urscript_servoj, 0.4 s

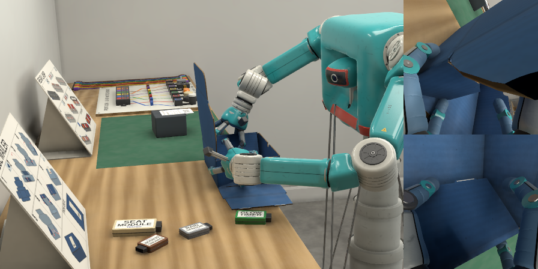R joints 55 28 -60 111 -147 94 -58, 467 -72 846, 49 6 -87, 64 -70 32, 97, tips 0 -56 123, 55 0 123, 0 55 123, -54 0 124. L joints 31 41 -34 84 -53 59 -68, 467 130 863, 3 -98 -21, 30 -19 93, 96, tips 0 55 123, 55 0 123, 0 -55 124, -55 0 124. Torso joints 416. Base. Camera 713 1724 1372, -10 -96 -26, -99 12 -4
servoj([0.9528, 0.4951, -1.0418, 1.9338, -2.5729, 1.6355, -1.0155]) # right
rq_move(58) # right
set_thumb([0.000, -0.056, 0.123]) # right
set_index([0.055, 0.000, 0.123]) # right
set_middle([0.000, 0.055, 0.123]) # right
set_ring([-0.054, 0.000, 0.124]) # right
servoj([0.5350, 0.7237, -0.6005, 1.4716, -0.9240, 1.0311, -1.1817]) # left
rq_move(61) # left
set_thumb([0.000, 0.055, 0.123]) # left
set_index([0.055, 0.000, 0.123]) # left
set_middle([0.000, -0.055, 0.124]) # left
set_ring([-0.055, 0.000, 0.124]) # left
set_torso([0.416])
set_base([0.000, 0.000, 0.0000])

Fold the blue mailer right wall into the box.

servoj([0.9513, 0.5053, -1.0443, 1.9374, -2.5753, 1.6339, -1.0197]) # right
rq_move(64) # right
set_thumb([0.000, -0.053, 0.123]) # right
set_index([0.056, 0.000, 0.123]) # right
servoj([0.5210, 0.6999, -0.6025, 1.4412, -0.9197, 1.0453, -1.2166]) # left
rq_move(8) # left
set_index([0.045, 0.000, 0.124]) # left
set_middle([0.000, -0.081, 0.115]) # left
set_ring([-0.055, 0.000, 0.123]) # left
